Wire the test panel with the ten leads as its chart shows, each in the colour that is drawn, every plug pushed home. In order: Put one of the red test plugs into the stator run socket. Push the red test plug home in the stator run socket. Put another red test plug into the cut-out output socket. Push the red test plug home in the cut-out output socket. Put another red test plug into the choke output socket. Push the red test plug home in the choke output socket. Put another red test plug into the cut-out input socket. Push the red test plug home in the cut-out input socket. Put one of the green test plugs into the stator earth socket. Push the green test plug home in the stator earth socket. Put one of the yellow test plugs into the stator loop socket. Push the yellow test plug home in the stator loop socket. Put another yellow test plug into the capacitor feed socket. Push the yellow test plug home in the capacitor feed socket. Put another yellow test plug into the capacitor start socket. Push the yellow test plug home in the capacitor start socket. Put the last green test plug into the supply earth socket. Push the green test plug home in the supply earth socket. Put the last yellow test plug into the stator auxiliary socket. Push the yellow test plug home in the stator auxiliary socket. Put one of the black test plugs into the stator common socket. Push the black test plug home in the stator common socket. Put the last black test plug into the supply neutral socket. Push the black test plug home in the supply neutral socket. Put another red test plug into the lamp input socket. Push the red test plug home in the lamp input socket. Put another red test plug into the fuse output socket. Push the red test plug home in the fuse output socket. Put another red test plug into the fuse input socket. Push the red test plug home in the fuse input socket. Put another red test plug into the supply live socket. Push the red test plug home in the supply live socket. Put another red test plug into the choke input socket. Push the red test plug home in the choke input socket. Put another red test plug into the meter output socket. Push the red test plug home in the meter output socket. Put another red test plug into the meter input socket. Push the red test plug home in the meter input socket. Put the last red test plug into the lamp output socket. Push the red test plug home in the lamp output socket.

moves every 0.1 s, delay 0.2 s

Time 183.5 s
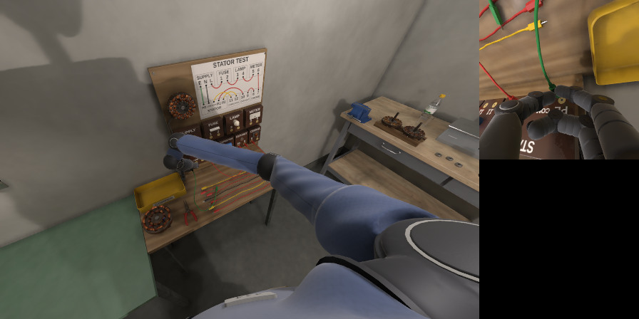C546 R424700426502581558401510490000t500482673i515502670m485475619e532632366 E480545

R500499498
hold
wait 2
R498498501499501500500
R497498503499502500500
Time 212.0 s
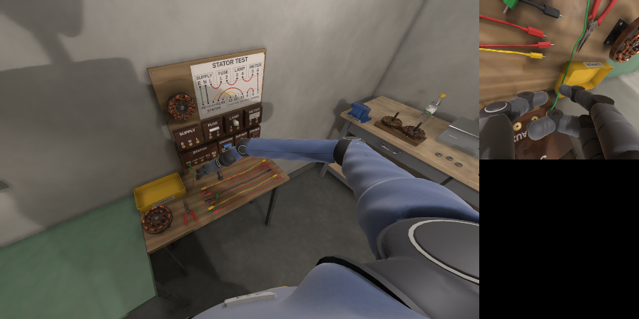C546 R441701412429569510444452433001t500468670i515508677m485475619e603613368 E480545

R504512497505482498500
R503512498505482499500
R502514497506482499500
R502516498506482500500
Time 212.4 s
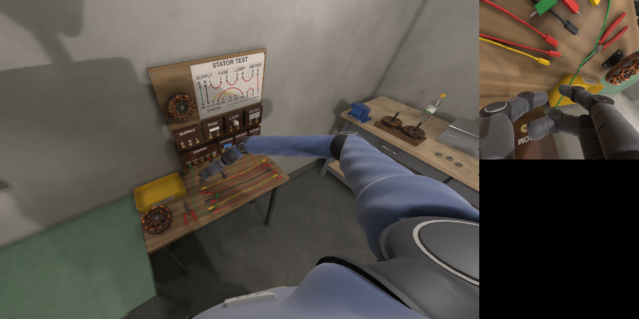C546 R444706411429570497463459417001t500468670i515508677m485475619e600609371 E480545

R501517499506482500500
R501518499505484500500
R500516499504486500500
R500514499503489500500
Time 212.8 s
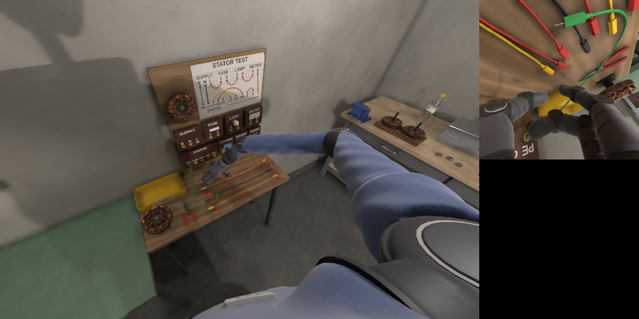C546 R444713410431571485486467407001t500468670i515508677m485475619e593608374 E480545

R499511499503491500500
R500508499502494500500
R499504499502496500500
hold
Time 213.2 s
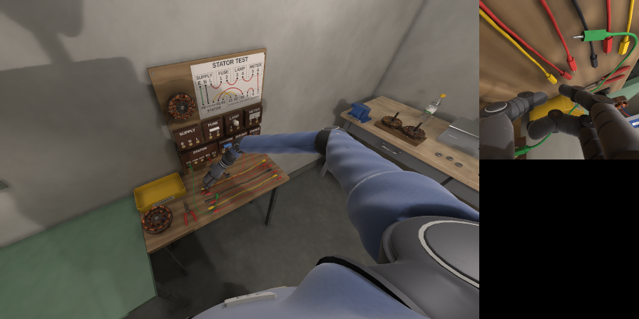C546 R445720410433571477502471404001t500468670i515508677m485475619e586607376 E480545

hold
hold
Rt500495501i500492495
hold
Ri500493495
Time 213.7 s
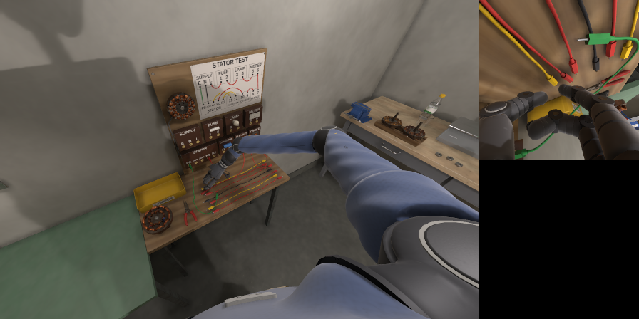C546 R445720410434571477504472404001t500468670i515508677m485475619e585607376 E480545

Ri500496496
hold
hold
hold
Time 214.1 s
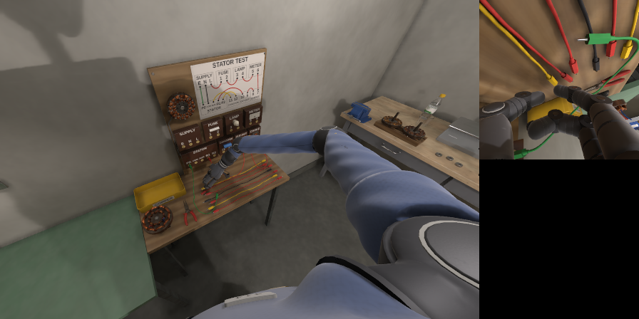C546 R445720410434571477504472404001t500464671i515499670m485475619e585607376 E480545

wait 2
R498506498
R496514497499499501500
R496516496
R497512499
R498507502
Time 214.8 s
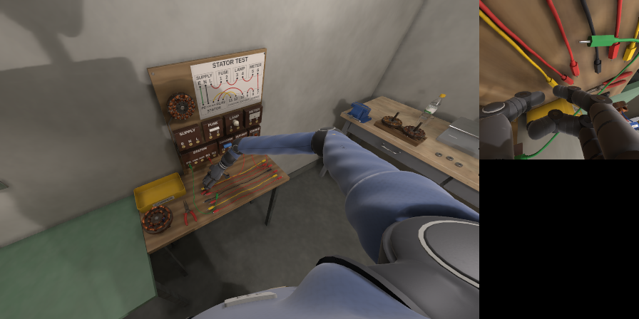C546 R444723410434571476504472404001t500463671i515498669m485475619e583609376 E480545

R497503504
R498500503t500500499
Rt500500497i500499499
Rt500500498i500498499
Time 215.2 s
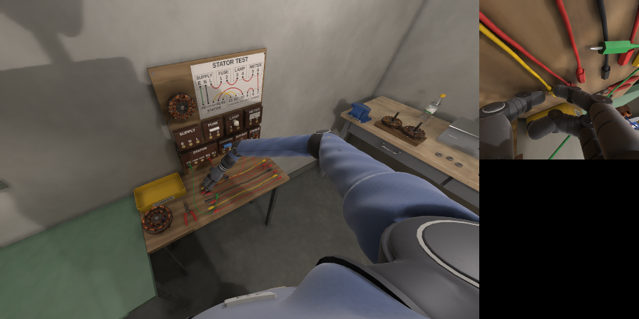C546 R443727411433570475505471404000t500464670i515498669m485475619e580611376 E480545

R499499499i500499500
Ri500499500
hold
Rt500518500
Rt500515502
